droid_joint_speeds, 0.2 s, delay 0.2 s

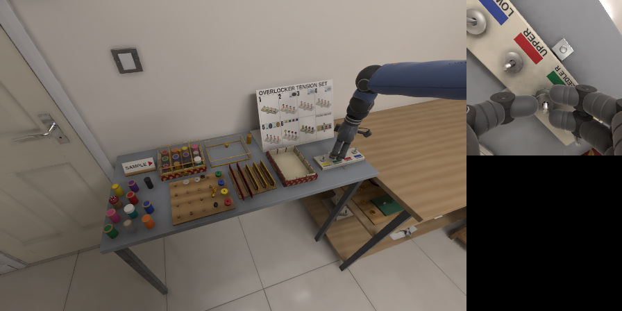R joints 107 46 -124 89 -68 12 -25, 829 -427 43, 0 1 -100, -92 39 0, 11, tips 0 -18 158, 15 14 159, -15 16 160. Torso joints 659. Base. Head 4 43. Camera 140 -1 660, 72 6 -69, 7 -100 0

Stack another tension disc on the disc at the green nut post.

[-0.03, 0.00, 0.00, -0.02, 0.03, -0.02, -0.01, 0.95, 0.000, 0.000, 0.000, 0.000, 0.000, 0.000, 0.000, 0.002, 0.005, 0.000, 0.000, 0.000, 0.00, 0.00, 0.00]
